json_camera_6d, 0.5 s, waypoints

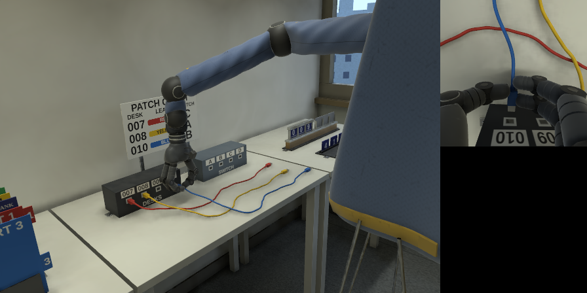R -141 155 1231, 4 97 25, -71 20 -68, 5, tips 0 -17 158, 15 8 160, -15 14 160. Base. Camera 565, -5 -95 -31
{"arm": {"position": [-0.141, 0.155, 1.231], "rotation": [0.704, 0.148, -0.695, -0.709, 0.203, -0.675], "gripper": 0.005, "thumb": [0.000, -0.017, 0.158], "index": [0.015, 0.008, 0.160], "middle": [-0.015, 0.014, 0.160]}, "base": [0.000, 0.000, 0.000]}

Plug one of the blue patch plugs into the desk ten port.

{"arm": {"position": [-0.147, 0.154, 1.238], "rotation": [0.706, 0.156, -0.691, -0.708, 0.207, -0.676], "gripper": 0.000, "thumb": [0.000, 0.004, 0.144], "index": [0.015, -0.010, 0.149], "middle": [-0.015, -0.005, 0.149]}, "base": [0.000, 0.000, 0.000]}
